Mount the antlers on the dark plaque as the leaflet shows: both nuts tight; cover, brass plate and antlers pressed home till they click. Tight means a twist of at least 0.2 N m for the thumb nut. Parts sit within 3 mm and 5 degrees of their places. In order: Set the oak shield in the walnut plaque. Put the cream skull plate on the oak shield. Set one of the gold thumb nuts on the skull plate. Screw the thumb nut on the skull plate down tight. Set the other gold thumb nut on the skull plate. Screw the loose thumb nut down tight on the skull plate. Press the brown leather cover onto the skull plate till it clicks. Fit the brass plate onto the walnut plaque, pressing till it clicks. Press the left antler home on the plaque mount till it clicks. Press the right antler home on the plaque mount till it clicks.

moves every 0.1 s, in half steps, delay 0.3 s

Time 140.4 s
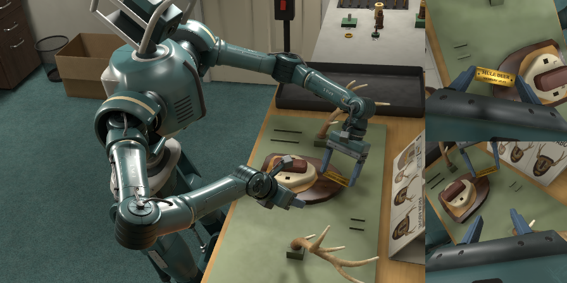C537 R529739501553573544563501423060e444680431 L566755537466589469434500575087e539703613

L491506526502548501500
L491506528502548501500
L491506526500548500500
L493506527498546499500
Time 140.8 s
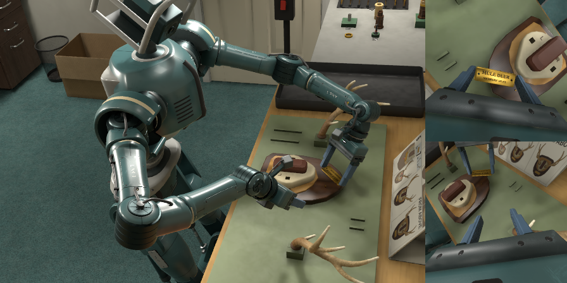C537 R529739501553573544563501423060e444680431 L564757542457589483464500593087e539702609

L492508524500546500500
L493508522500542500500
L494510518500536500500
L495514516500526500500
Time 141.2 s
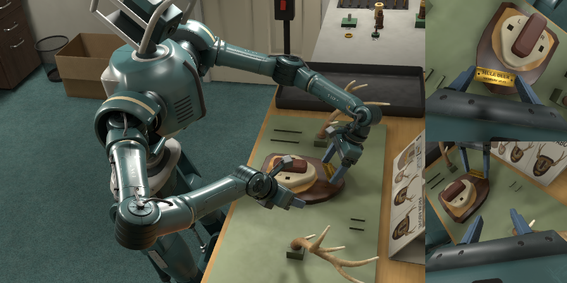C537 R529739501553573544563501423060e444680431 L562758548454589500498499600087e539701605

L497522508500514500500
L499522504500506500500
hold
L500502500
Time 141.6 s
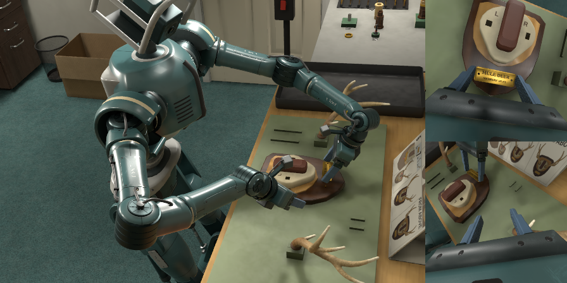C537 R529739501553573544563501423060e444680431 L561761552456589512524499597087e539701604

hold
hold
hold
hold
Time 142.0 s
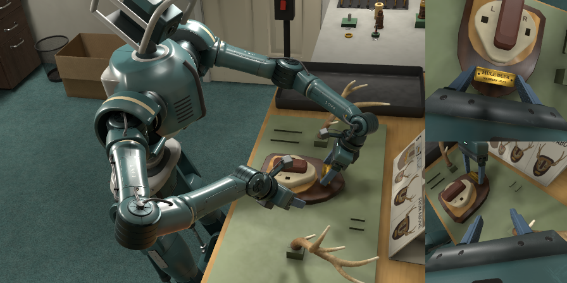C537 R529739501553573544563501423060e444680431 L561764553456589513527499596087e538702603

hold
L500502500
L502508501
L502512501501502498500
L502512501
L500510500
L499510502
L499512502
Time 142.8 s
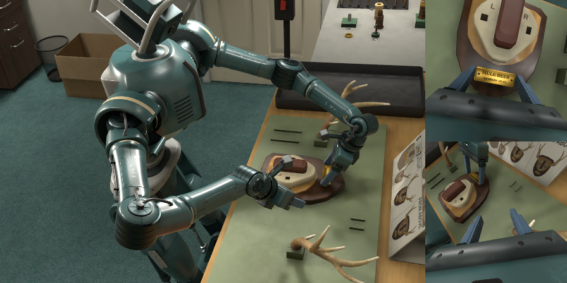C537 R529739501553573544563501423060e444680431 L561765553456589513527499596087e538703603

L502512501
L500512500
L500512500
hold
